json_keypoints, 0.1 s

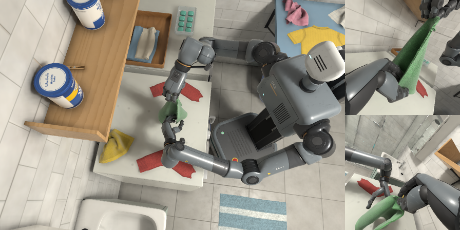R 546 -166 1175, 12 9 -99, 79 59 15, 0, tips 21 42 122, 25 60 125, 6 56 124, -13 51 121. L 540 -120 988, -76 -41 -50, -47 88 0, 20, tips 17 -30 123, 25 -66 124, 6 -68 124, -14 -66 121. Base. Camera 692 213 2095, -11 -31 -94, -94 34 0
{"right": {"points": [531.5, -177.4, 1293.3, 538.1, -172.2, 1173.2, 553.9, -160.3, 1176.2], "thumb": [20.8, 42.0, 121.6], "index": [24.6, 59.5, 125.2], "middle": [5.6, 55.6, 123.9], "ring": [-13.0, 51.3, 121.1]}, "left": {"points": [631.5, -71.1, 1048.6, 530.9, -102.8, 988.1, 549.9, -138.2, 988.2], "thumb": [17.1, -29.9, 122.8], "index": [25.2, -65.7, 124.5], "middle": [5.6, -67.6, 124.3], "ring": [-14.3, -65.9, 121.2]}, "base": [0.0, 0.0, 0.000]}

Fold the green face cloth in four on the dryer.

{"right": {"points": [531.5, -177.4, 1293.4, 538.1, -172.2, 1173.3, 553.9, -160.3, 1176.4], "thumb": [20.9, 65.3, 110.1], "index": [22.7, 40.9, 117.7], "middle": [5.6, 48.6, 120.3]}, "left": {"points": [631.5, -71.1, 1048.7, 532.9, -106.5, 988.1, 548.0, -134.5, 988.2], "thumb": [17.1, -29.9, 123.8], "index": [25.2, -63.7, 124.5], "middle": [5.6, -64.5, 124.3], "ring": [-14.3, -63.9, 121.2]}}
